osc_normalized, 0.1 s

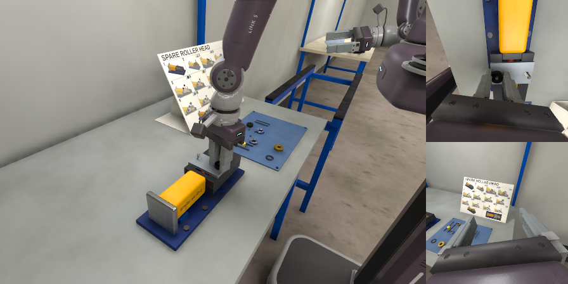R 325 -223 318, 94 26 -22, 31 -92 25, 94. L 401 368 90, 0 0 -100, 98 -21 0, 26. Base. Camera 174 766 448, 45 -71 -54, -82 -56 6

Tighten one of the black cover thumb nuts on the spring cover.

[0.000, 0.000, 0.000, 0.000, 0.000, 0.000, -1.00, 0.000, 0.000, 0.000, 0.004, -0.002, -0.306, 0.66, 0.000, 0.000, 0.000]
